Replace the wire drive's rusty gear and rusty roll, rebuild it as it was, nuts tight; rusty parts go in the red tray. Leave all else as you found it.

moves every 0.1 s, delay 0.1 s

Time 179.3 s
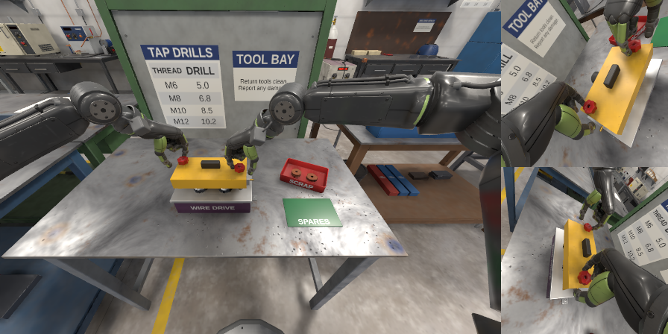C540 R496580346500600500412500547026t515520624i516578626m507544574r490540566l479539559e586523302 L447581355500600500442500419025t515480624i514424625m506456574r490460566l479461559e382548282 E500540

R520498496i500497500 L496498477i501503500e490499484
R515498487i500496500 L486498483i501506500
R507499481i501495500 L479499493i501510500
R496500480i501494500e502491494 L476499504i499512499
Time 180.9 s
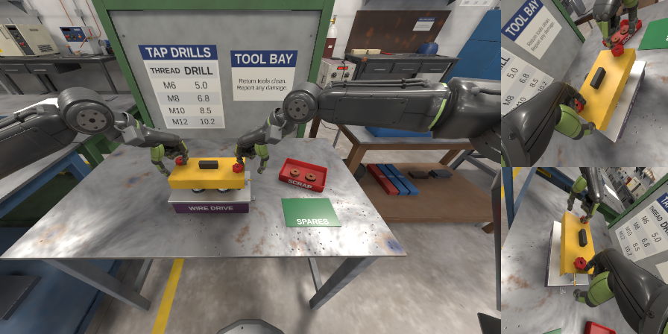C540 R503580347500600500412500547027t515519624i513580626m507544574r490540566l479539559e591524299 L447580346500600500441500419026t515480624i516423625m506456574r490460566l479461559e377548276 E500540

R486500482i502496500 L479500518
R480501492 L491500524
R479501503i501504500 L504501525i498495500
R485501512i499508501 L517500517i499495500
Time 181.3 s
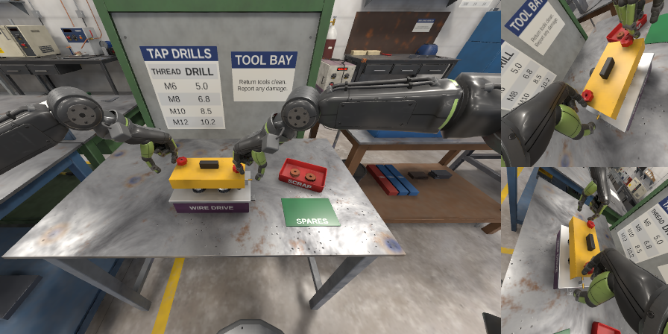C540 R499580341500600500412500547020t515519624i516566625m507543574r490540566l479539559e590521300 L440581352500600500441500419022t515481624i515430625m506456574r490460566l479461559e378549277 E500540

R494500519i498511501 L525500507
R499499520i497512501 L523499501
R499500515i497508500 L514499501i501500500
R496500506i498502500e491498502 L506498501
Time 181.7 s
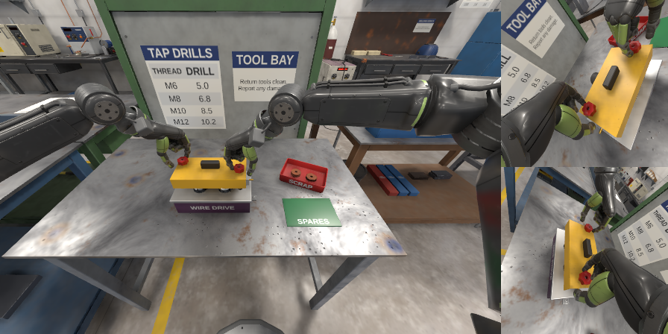C540 R495581346500600500411500547026t515520624i516577625m507544574r490540566l479539559e585523303 L448581356500600500441500419025t515480624i514425625m506456574r490460566l479461559e383548284 E500540

R496498500i500498500
Ri500496500 Li500501500
Ri501496500
hold
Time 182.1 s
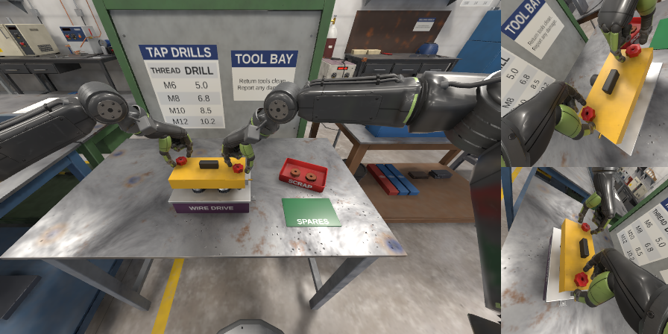C540 R493580347500600500412500547026t515519624i514577625m507544574r490540566l479539559e582522303 L449581356500600500441500419025t515480624i515425625m506456574r490460566l479461559e383548284 E500540

R508500501 L503500493
R519499504 L504500481
R524498501 L500499475e490499485
R523499494 L493499476e489498482
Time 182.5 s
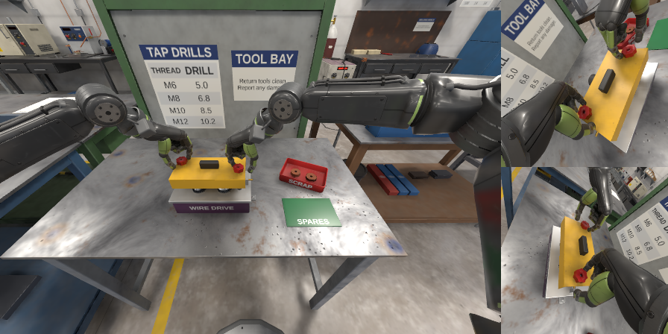C540 R497580348500600500412500547025t515519624i515576626m507544574r490540566l479539559e586523302 L449581353500600500441500419026t515480624i515424625m506456574r490460566l479461559e381548282 E500540

R516499486i500496500 L486499483i500505500
R507499480i501493500 L479499493i500508500
R496499479i502493500 L477499504i499508499
R486501483 L479500516i498504499
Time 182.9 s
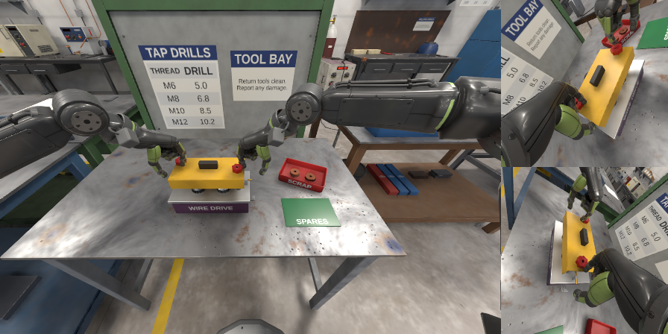C540 R503580345500600500412499548024t515519624i514574625m507543574r490540566l479539559e592523299 L445581346500600500440500420025t515481624i517425626m506456574r490460566l479461559e376549275 E500540

R481501493 L491500521i498498500
R480500503e482495507 L505500521
R486499512i500505500e483499508 L516500516i498494501
R495499519i499509500e488504508 L524500508i498491501
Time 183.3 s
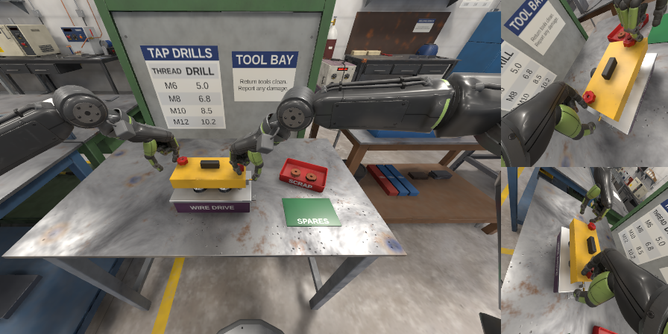C540 R497581341500600500412500547020t515519624i517566625m507543574r490540566l479539559e588521301 L441581354500600500441500419021t515480624i515434624m506456574r490460566l479461559e379549279 E500540

R505499521i498510501 L526500496i499491501
R516499519i498507501 L524500483i500495500
R521499508i498501500 L511498476i501500500
R520499495i498497500 L495497474i501502500
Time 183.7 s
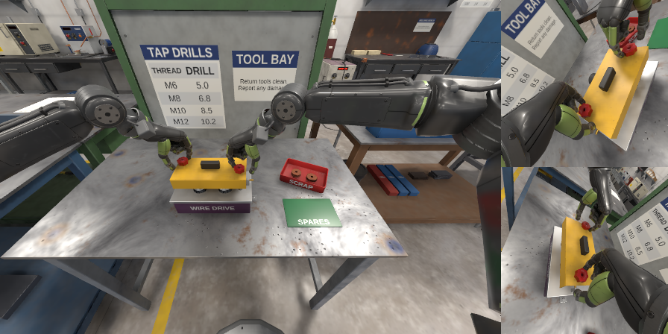C540 R498581348500600500412500547027t515520624i516579626m507544574r490540566l479539559e587524302 L450582352500600500441500419026t515480624i514423625m506456574r490460566l479461559e382548282 E500540

R514499486 L483498481i501503500
R506499481i500495500 L476499492i501505500
R497499480i501493499 L476500506i499505500
R486500482i501496499e493491499 L481500518
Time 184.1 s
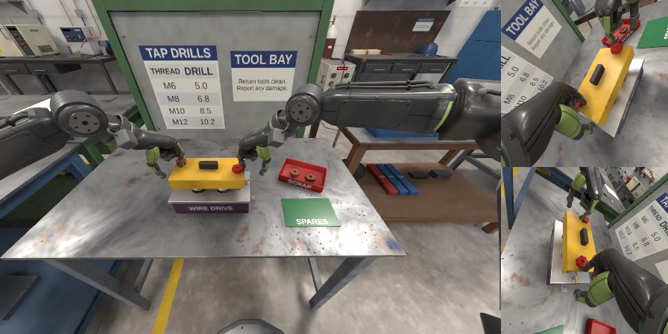C540 R504581345500600500412500548025t515519624i513576626m507543574r490540566l479539559e592524299 L444581345500600500441500419025t515481624i516426625m506456574r490460566l479461559e376549274 E500540

R480501491 L492500523
R477501500i500504501 L506500523i499496500
R482500511i500507502 L518500516e512495519
R492500521i499510502 L524499506i500497500e509494513
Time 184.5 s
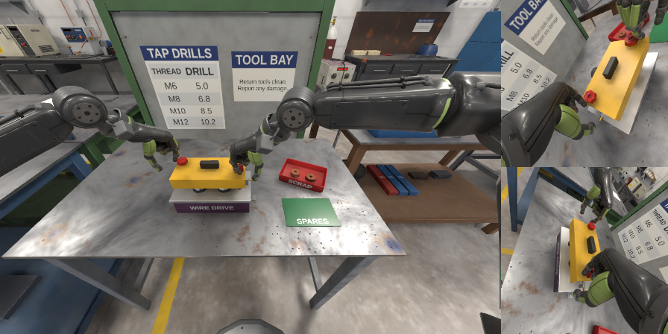C540 R497581341500600500412500547020t515519624i516566624m507543574r490540566l479539559e588521301 L441581354500600500441500419024t515481624i515428625m506456574r490460566l479461559e379550279 E500540

R504499523i499510501 L525498494
R517499519i498506500 L521499482
R523498508i499501500 L510498475
R523499495i500498500e517500492 L495498474i501502500
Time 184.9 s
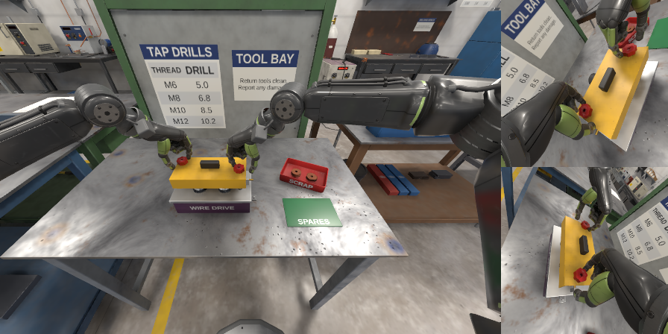C540 R497581348500600500412500547026t515520624i515578626m507544574r490540566l479539559e586524302 L450581352500600500441500419026t515481624i515424626m506456574r490460566l479461559e382547281 E500540

R516498485i500496500 L483498481i500502500
R507499479 L476499493i500503500
R497500478i501496500 L477500506
R486500481 L482500518
